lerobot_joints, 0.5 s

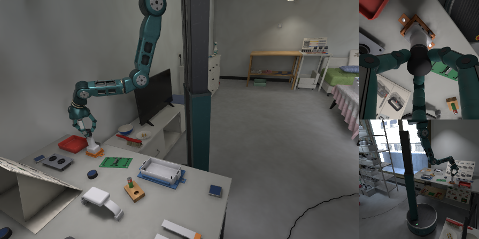R joints -17 14 82 -24 -65 -140, 505 89 145, -3 1 -100, -94 33 3, 29, tips 0 -23 151, 20 11 152, -20 12 151. Torso joints 834. Base. Camera 130 938 601, -13 -87 -47, -98 18 -6
{"j1.pos": -16.9, "j2.pos": 14.2, "j3.pos": 81.6, "j4.pos": -24.1, "j5.pos": -65.4, "j6.pos": -139.5, "grip.pos": 20, "thumb_x.pos": 0.0, "thumb_y.pos": -22.9, "thumb_z.pos": 151.3, "index_x.pos": 19.9, "index_y.pos": 11.5, "index_z.pos": 151.7, "middle_x.pos": -20.1, "middle_y.pos": 11.6, "middle_z.pos": 151.5, "t1.pos": 834.2, "forward.pos": 0.0, "left.pos": 0.0, "turn_left.pos": 0.0}

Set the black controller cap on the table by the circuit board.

{"j1.pos": -16.6, "j2.pos": 13.8, "j3.pos": 84.1, "j4.pos": -22.8, "j5.pos": -66.4, "j6.pos": -141.8, "grip.pos": 9, "thumb_x.pos": 0.0, "thumb_y.pos": -6.5, "thumb_z.pos": 143.3, "index_x.pos": -2.9, "index_y.pos": -1.8, "index_z.pos": 138.5, "middle_x.pos": 1.8, "middle_y.pos": -0.7, "middle_z.pos": 139.2, "t1.pos": 834.2, "forward.pos": 0.0, "left.pos": 0.0, "turn_left.pos": 0.0}
